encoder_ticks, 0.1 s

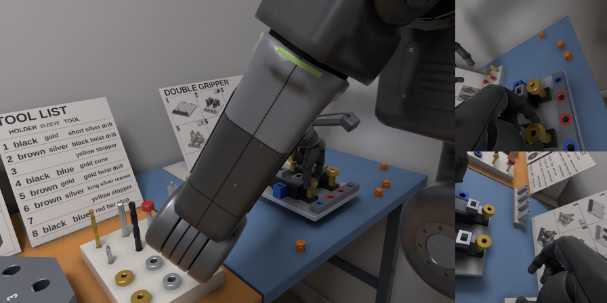R joints 50 27 -41 73 75 -78 -49, 536 -137 152, 0 0 -100, 25 97 0, 21, tips 15 22 124, 15 73 125, 6 44 74, -10 40 66, -22 39 60. L joints 22 24 -52 119 31 -73 4, 326 -8 95, 1 -1 -100, -53 85 -1, 11, tips 13 -29 124, 22 -64 126, 7 -45 70, -10 -42 62, -21 -40 56. Torso joints 396. Base. Camera -187 456 425, 84 -42 -36, -46 -88 -4
2617,2351,1586,2883,2901,1162,1487,21,15,22,124,15,73,125,6,44,74,-10,40,66,-22,39,60,2295,2318,1455,3404,2399,1215,2093,11,13,-29,124,22,-64,126,7,-45,70,-10,-42,62,-21,-40,56,396,0,0,2048

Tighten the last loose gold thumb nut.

2617,2351,1586,2882,2901,1162,1487,21,15,22,124,15,72,125,6,44,74,-10,40,66,-21,39,60,2296,2318,1455,3403,2400,1217,2091,0,12,-53,119,22,-43,119,7,-45,69,-10,-42,62,-21,-40,56,396,0,0,2048
